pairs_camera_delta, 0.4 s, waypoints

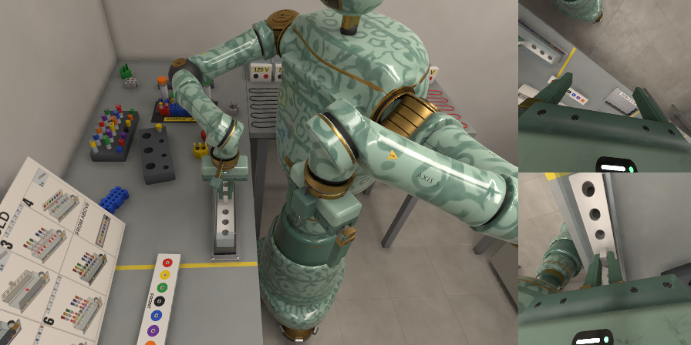R -90 57 916, -6 70 71, -100 0 -9, 12. L 89 100 577, -6 70 71, 50 64 -59, 110. Base. Camera 805, 5 -70 -72

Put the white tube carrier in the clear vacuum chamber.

R: position x=+2 y=+13 z=+13 rotation rx=+0.1 ry=+0.2 rz=-0.3 grip=-12 | L: position x=+1 y=+0 z=+0 rotation rx=+0.2 ry=+0.2 rz=-0.2 | base forward=+0 left=+0 turn_left=+0.0
